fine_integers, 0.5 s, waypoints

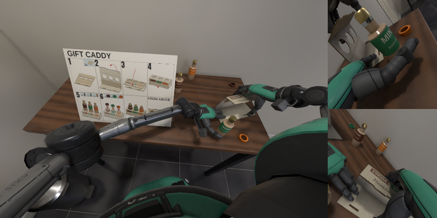R 326 -457 101, 14 1 -99, 99 6 14, 84, tips 15 -3 124, 21 96 125, 4 96 125, -13 97 122, -28 97 106. L 338 -320 -21, 3 -18 -98, -5 98 -18, 84, tips 116 -44 45, 30 -141 100, 4 -146 109, -6 -135 107, -17 -39 55. Base. Camera 118 -21 488, 57 -20 -80, -29 -96 3
32607,-45743,10085,20879,22087,1621,8382,1487,-266,12441,2104,9633,12544,404,9600,12513,-1271,9658,12159,-2783,9683,10624,33767,-32008,-2065,-839,31010,-2878,8419,11588,-4412,4543,2982,-14080,10036,418,-14581,10902,-576,-13465,10738,-1685,-3949,5468,0,0,0

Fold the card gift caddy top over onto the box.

32721,-45917,9897,20895,22099,1622,8165,1501,-330,12423,2059,9439,12583,407,9591,12510,-1270,9671,12162,-2720,9632,10643,34243,-31742,-3278,-285,31273,-1813,6983,11592,-4376,4456,2928,-14085,9998,-84,-13690,11674,-443,-12858,11171,-1662,-3904,5513,-13,2,-1
